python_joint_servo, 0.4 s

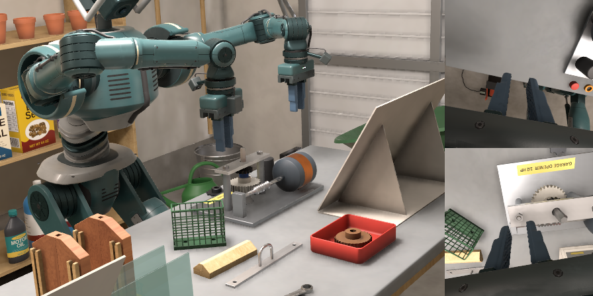R joints 111 24 -105 93 -71 83 59, 468 -75 171, 0 1 -100, -10 100 1, 23. L joints 111 68 -101 111 100 -95 42, 409 322 171, 0 0 -100, -1 -100 0, 23. Torso joints 313. Base. Camera 1487 -1333 625, -61 75 -27, 78 62 -6
right.servo_j([1.939, 0.422, -1.835, 1.617, -1.238, 1.445, 1.032])
right.gripper.move(0.023)
left.servo_j([1.932, 1.189, -1.769, 1.940, 1.744, -1.657, 0.738])
left.gripper.move(0.023)
torso.move(0.313)
base.move(0.000, 0.000, 0.000)

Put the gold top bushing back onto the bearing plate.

right.servo_j([1.889, 0.433, -1.768, 1.621, -1.287, 1.491, 0.192])
left.servo_j([1.930, 1.190, -1.770, 1.941, 1.742, -1.655, 0.738])
